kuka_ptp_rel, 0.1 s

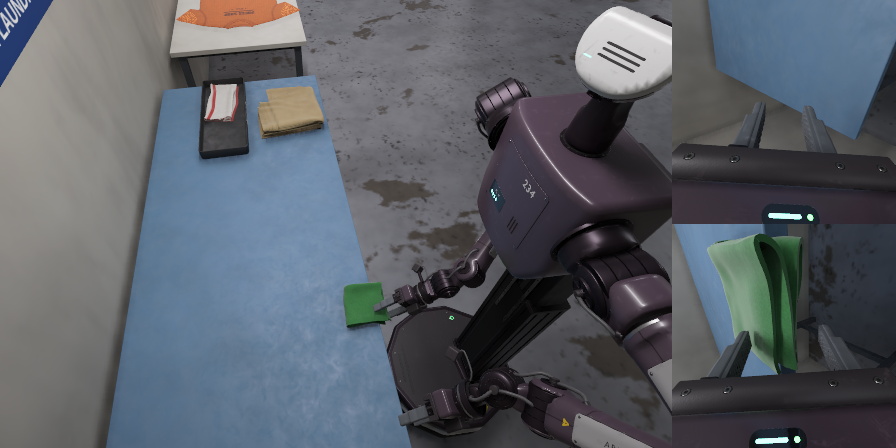R joints -35 -4 -33 87 31 2 -94, 326 -26 3, 81 4 -58, -58 -3 -82, 75. L joints -17 103 -49 141 29 -42 172, 362 314 227, 71 3 -71, -71 -4 -71, 40. Torso joints 881. Base. Camera 540 447 1105, -8 -60 -80, -99 13 0

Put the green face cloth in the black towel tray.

R: PTP_REL {A1 0.60, A2 -0.14, A3 0.27, A4 -1.26, A5 -0.22, A6 0.50, A7 0.49}
